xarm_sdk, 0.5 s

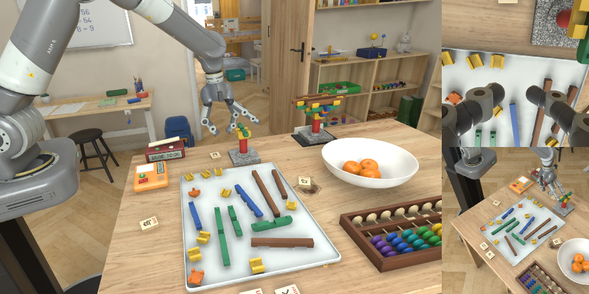R 640 43 188, 6 -2 -100, 97 -22 7, 24, tips 0 -24 176, 30 125 157, 0 23 178, -30 125 157. Base. Camera 276 -743 552, 37 81 -45, 89 -44 -7
arm.set_servo_cartesian([640.0, 42.5, 188.5, 176.2, 0.4, 77.3])
arm.set_gripper_position(133)
arm.move_thumb(0.0, -24.5, 175.6)
arm.move_index(30.3, 124.6, 157.0)
arm.move_middle(0.0, 22.6, 178.3)
arm.move_ring(-30.3, 124.6, 157.1)
base.move(0.0, 0.0, 0.0)

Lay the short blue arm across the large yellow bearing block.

arm.set_servo_cartesian([522.3, -47.2, 130.3, 176.4, 0.3, 80.4])
arm.set_gripper_position(134)
arm.move_thumb(0.0, -24.7, 175.6)
arm.move_index(30.3, 124.5, 156.8)
arm.move_middle(0.0, 22.7, 178.3)
arm.move_ring(-30.3, 124.7, 157.4)
